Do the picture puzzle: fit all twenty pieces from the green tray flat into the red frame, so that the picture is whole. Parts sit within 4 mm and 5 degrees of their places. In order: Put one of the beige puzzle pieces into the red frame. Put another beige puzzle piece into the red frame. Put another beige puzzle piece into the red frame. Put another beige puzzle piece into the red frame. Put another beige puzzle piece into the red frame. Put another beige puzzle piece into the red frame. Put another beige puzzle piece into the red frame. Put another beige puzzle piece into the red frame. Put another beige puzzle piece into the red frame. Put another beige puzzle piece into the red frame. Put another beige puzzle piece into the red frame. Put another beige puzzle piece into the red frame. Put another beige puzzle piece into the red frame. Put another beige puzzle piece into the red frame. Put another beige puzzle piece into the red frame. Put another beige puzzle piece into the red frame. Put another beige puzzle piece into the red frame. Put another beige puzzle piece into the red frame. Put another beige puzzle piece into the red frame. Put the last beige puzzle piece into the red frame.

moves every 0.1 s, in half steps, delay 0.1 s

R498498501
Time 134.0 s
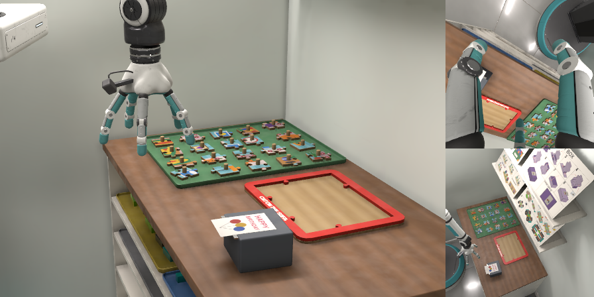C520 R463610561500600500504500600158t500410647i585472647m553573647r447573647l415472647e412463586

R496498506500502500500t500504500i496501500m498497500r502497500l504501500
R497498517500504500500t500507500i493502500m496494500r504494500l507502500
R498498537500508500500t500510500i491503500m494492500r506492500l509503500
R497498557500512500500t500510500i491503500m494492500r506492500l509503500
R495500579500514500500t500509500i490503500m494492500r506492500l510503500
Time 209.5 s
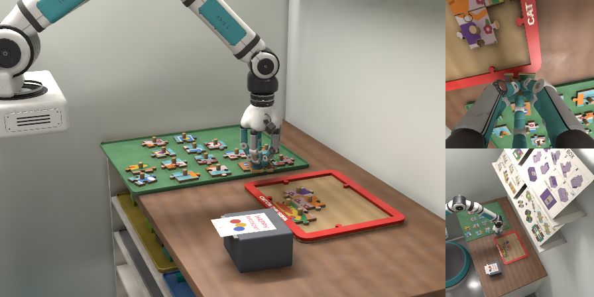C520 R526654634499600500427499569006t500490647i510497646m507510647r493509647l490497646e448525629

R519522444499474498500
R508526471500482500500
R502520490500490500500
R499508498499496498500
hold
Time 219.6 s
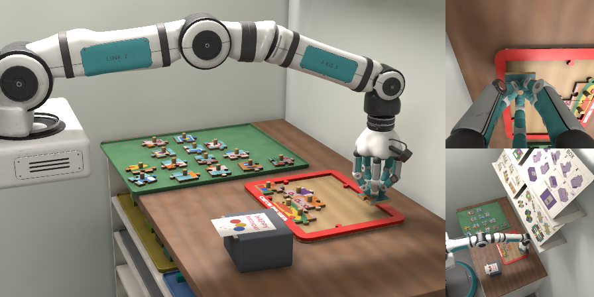C520 R588654589500600500416500555006t500490647i511496647m507510646r494509647l490497646e491565570

hold
hold
hold
hold
hold
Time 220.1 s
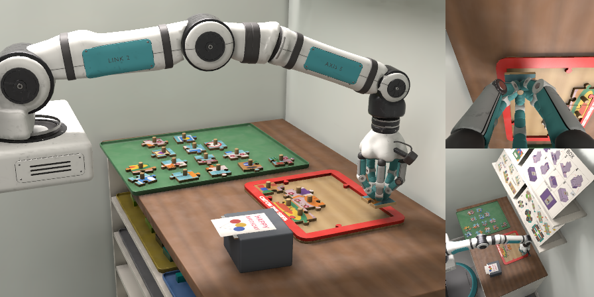C520 R589654586500600500416500555006t500490647i511496647m507510646r494509647l490497646e492565567

R497504499t500518488i476508482m486480483r516478481l523507483
R497514499
R497522499
R497524499
R497518499
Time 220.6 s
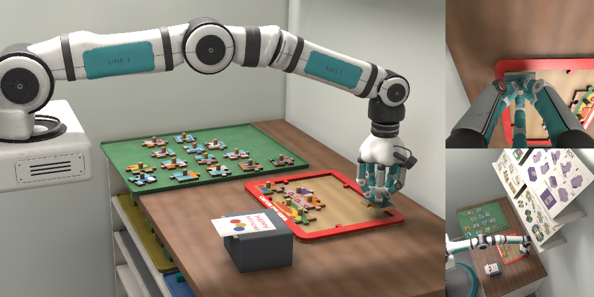C520 R589657586500600500416500555006t500490647i511496647m507510646r494509647l490497646e492567567

R497510499
hold
hold
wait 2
R496496502
R498496505
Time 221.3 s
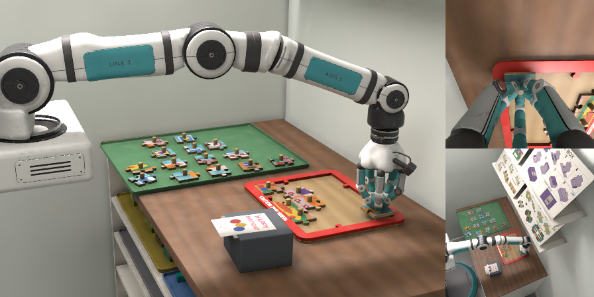C520 R589660586500600500416500555006t500490647i511496647m507510646r494509647l490497646e492569567

R497498508500502500500
hold
R498496501500502500500
hold
R497498499
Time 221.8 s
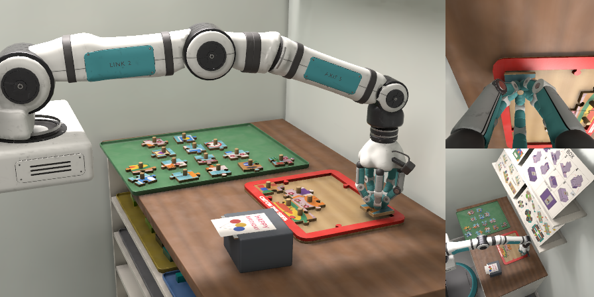C520 R589660587500600500417500556006t500490647i511496647m507510646r494509647l490497646e492570568

hold
R497500499
R496504500
R496508500
R497510499
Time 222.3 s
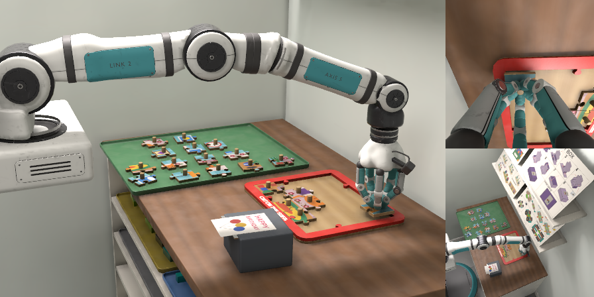C520 R589660587500600500417500556006t500490647i511496647m507510646r494509647l490497646e492570568

R497510499
R497510499
R499506498
hold
hold
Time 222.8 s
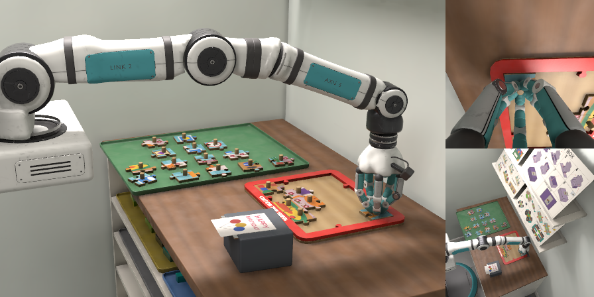C520 R589663588500600500417500556006t500490647i511496647m507510646r494509647l490497646e493572568

hold
Rt500509495i487504493m492489493r508488492l512504493
R497500499t500501500i499500500m500499500r500499500l501500500
Rt500499500i501500500m500501500r500501500l499500500
Rm500500499
Rt500499499i500500499m500500499r500500499l500500499
Ri500500499m500501499r499501499l499500499
R496498497t500495499i504499499m503504499r497504499l496499499
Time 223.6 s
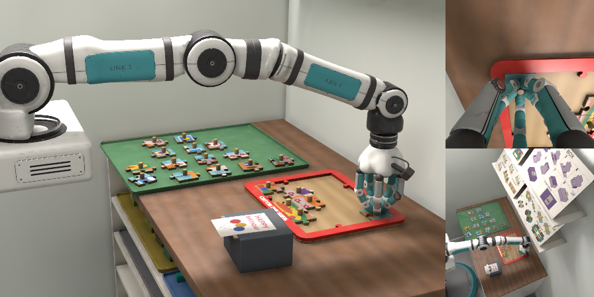C520 R589663588500600500417500556011t500487647i513495648m509511647r493510648l488496647e493573568

R496492497t500492500i508498499m505507500r494508499l493498500
R497482499t500494500i507498499m504506500
R496472500i504499500m502502500r497503500
R481462507i501500500m500499500l498499500
R462458517
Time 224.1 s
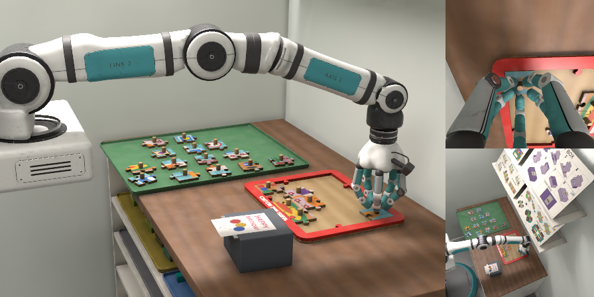C520 R588660588500600500417500556025t500480647i520494646m512517646r488517646l482494647e492570568

R439468530500498500500r501499500
R423484538
R407492547500498500500
R393494554
R382496559501498502500
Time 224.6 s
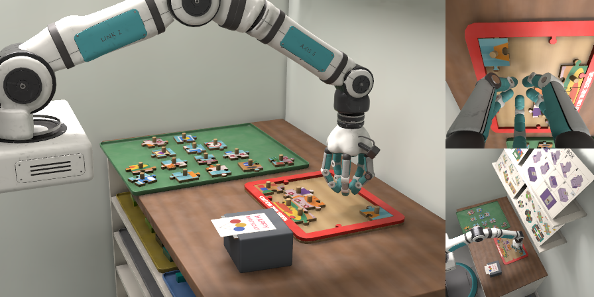C520 R569655598501600500417501555024t500480647i520494646m512516646r488516646l481494646e485544572

R380498560501498502500
R380498560501498502500
R380498560501498502500
R380498560501498502500
R382498559500498500500
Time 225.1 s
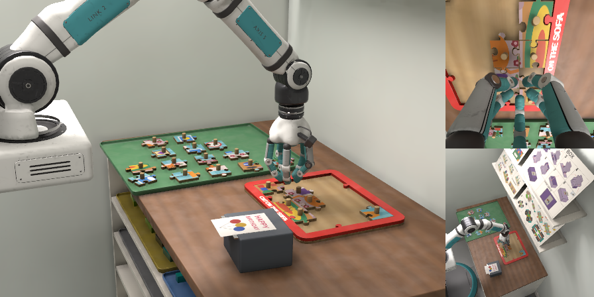C520 R537654614500600500416500554024t500480647i520494646m512516646r488516646l481494646e470525580

R382498559500496500500
R382498559
R382498559501498502500
R382498559
R383498556501498502500
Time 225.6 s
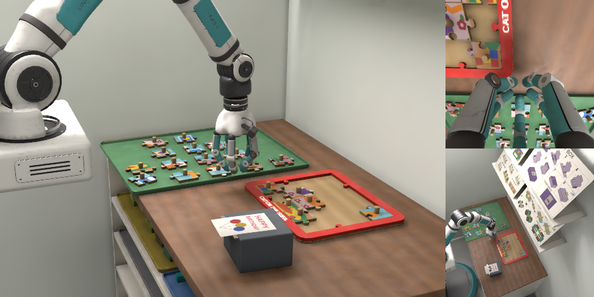C520 R506654631501600500415501552024t500480647i520494646m512516646r488516646l481494646e455515588

R387498556
R400502550501498502500
R417506539
R440512528501498502500
R463514516
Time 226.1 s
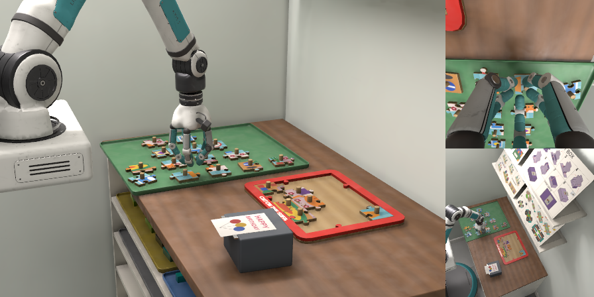C520 R479656644501600500414501551024t500480647i520494646m512516646r488516646l481494646e442511595

R481512507
R492506502
hold
hold
hold
R499510498t500503500i498501500m498498500r502498500l503501500
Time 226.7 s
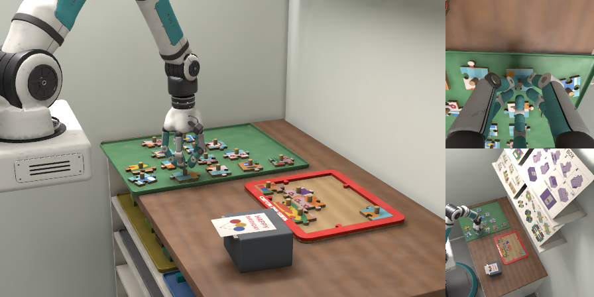C520 R476658646500600500413500550024t500480647i520494646m512516646r488516646l481494646e441513598

R499532498t500505500i496501500m497497500r503496500l504501500
R499536498t500505500m497497500l505502500
Rt500505500i496501500m497496500r503496500l505502500
Rt500505500i496501500m497496500r503496500l505502500
Rt500505500i496501500m497496500r503496500l505502500
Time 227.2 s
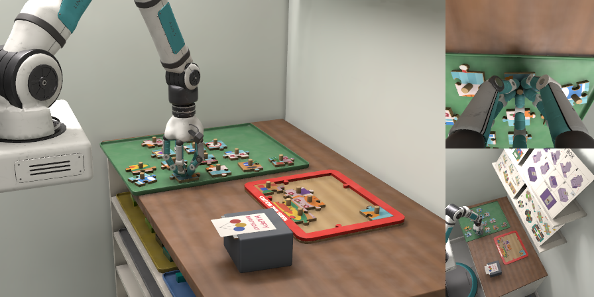C520 R476664646500600500413500550014t500486647i516495646m509513646r491512647l486495647e443516601

Rt500505500i496501500m497496500r503495500l505502500
Rt500500499i495501500m500500499r500499499
R499496498i495502500m500500499l501500499
R499490498t500506497i495502497m495494496r505493496l508502496
R504476494t500513494i487504491m490486491r510485491l516505490
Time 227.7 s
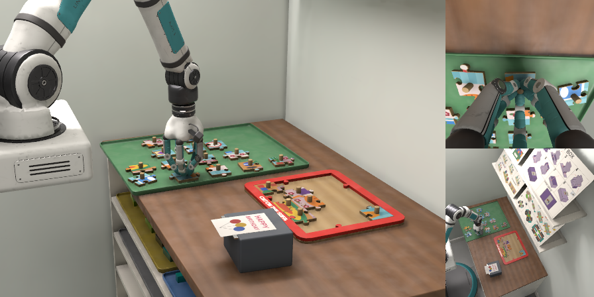C520 R476663646500600500413500550011t500488647i512496648m508511647r492511647l489497648e443516601

R514458488t500518490i480506485m486480485r515480485l524507484
R537454475t500514492i484505489m488484489r512483488l519506488
R563464457t500514492
R583480443500502500500
R590490439m489484488l519506487
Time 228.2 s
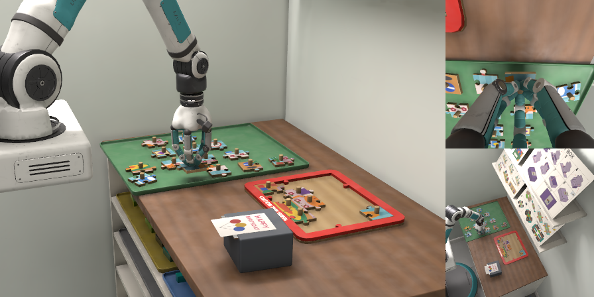C520 R483655641500600500413500550007t500490647i511496646m507510647r493509647l490497647e443511594

R592496438
R592498438t500516490i482506487m487482486r513482485l521507485
R592498438499502498500t500517490m486482485r514481484l522507484
R592498438t500518489i479507485m485480484r515479483l524508483
R592498438500502500500t500519488i478508484m485479482r515478481l525508481
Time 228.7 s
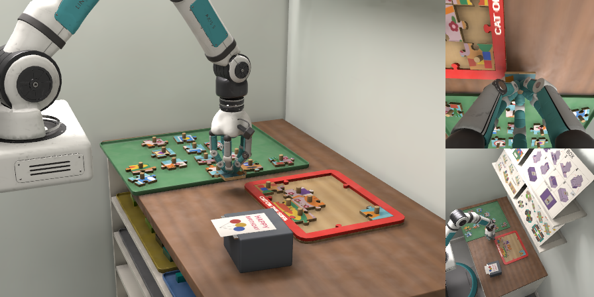C520 R508654625500600500414500551006t500490647i511496646m507510647r494509647l490497647e455514586

R592498438500502500500
R594498437
R594498437499502498500
R591498436
R592498438
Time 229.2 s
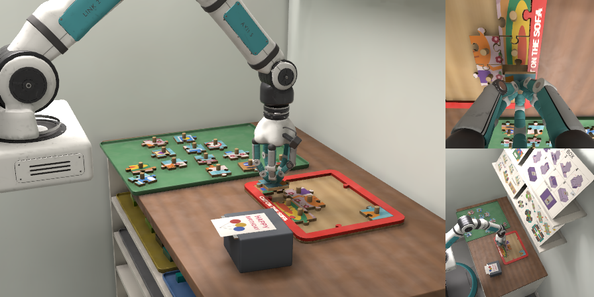C520 R534654609499600500415499553006t500490647i511496646m507509647r494509647l490497647e467521578

R592498438
R592498438499502498500
R592498438
R592500438
R585506442
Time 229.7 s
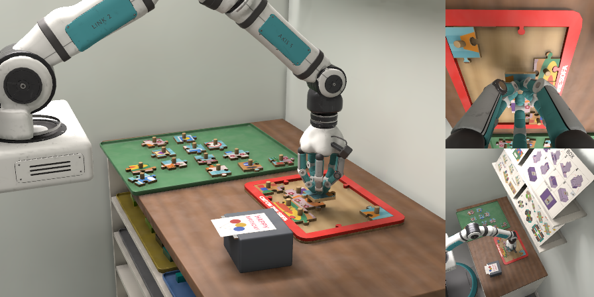C520 R559654593499600500416500554006t500490647i511496646m507509647r494509647l490497647e479532570

R572514451502502499500
R548522467
R523524484499502498500
R506518495
R499508498
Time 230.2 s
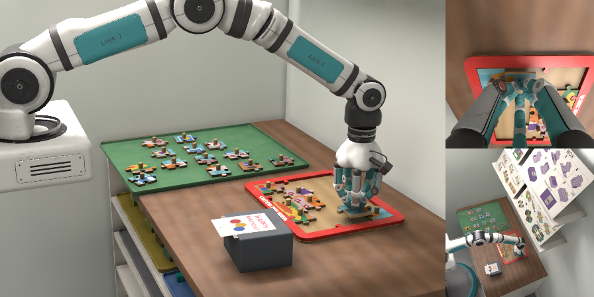C520 R575659582499600500416499555006t500490647i511496646m507509647r494509647l490497647e487547565

R499500498
hold
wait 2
R498500501
R498504501
R500510500
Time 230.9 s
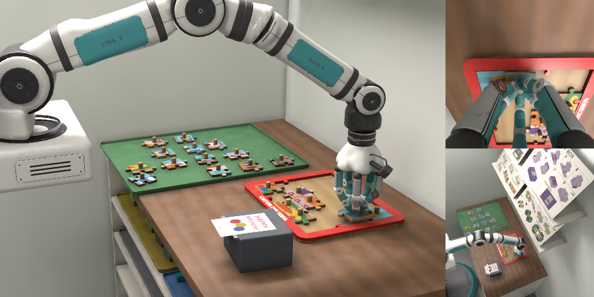C520 R576660582500600500416500555006t500490647i511496646m507509647r494509647l490497647e488548566

R499512498
R499510498
R499504498
hold
R497498499
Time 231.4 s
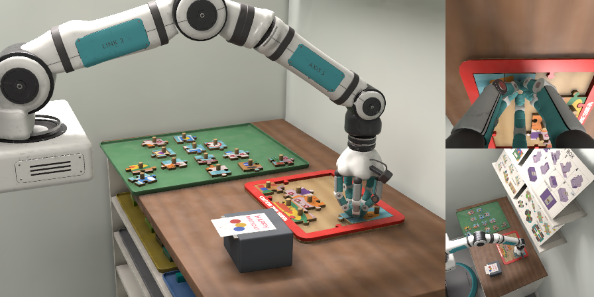C520 R576663582500600500416500555006t500490647i511496646m507509647r494509647l490497647e488550566

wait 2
R499500498t500510495i489504493m492489492r508489492l513504492
Rt500501500i499500500m500499500r500499500l501500500
Rt500499500i501500500m500501500r500501500l499500500
hold
Rt500499499i500500499m500500499r500500499l500500499
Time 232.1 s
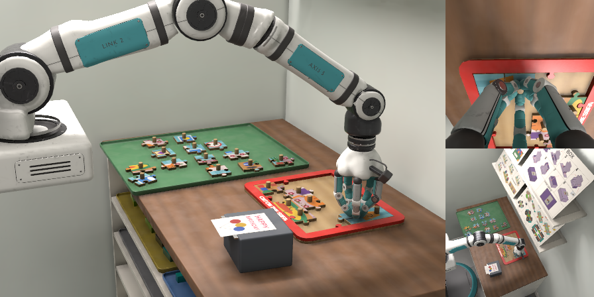C520 R576663582500600500416500555010t500488648i512495647m508511648r493511648l488496648e488550566

Ri501500499m500500499r500500499l499500499
R497496499t500495499i504499499m503503499r497504499l495498499
R497492499t500491499i509497500m505507499r495507499l492497499
R500482500m504506500r495506500l493498500
R496474502t500497500i504499501m502503500r497503500l496499500
R485466514i500500501r499500500
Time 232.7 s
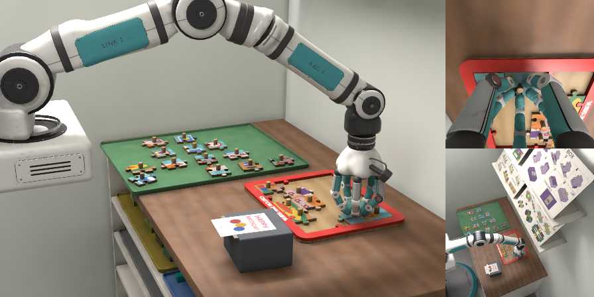C520 R576662582500600500416500555024t500480646i519493646m512516646r489516646l482494646e488549566

R469462531i498501500
R445470556m499499500
R427484577500502500500r501500500
R415494589
R410496597500502500500
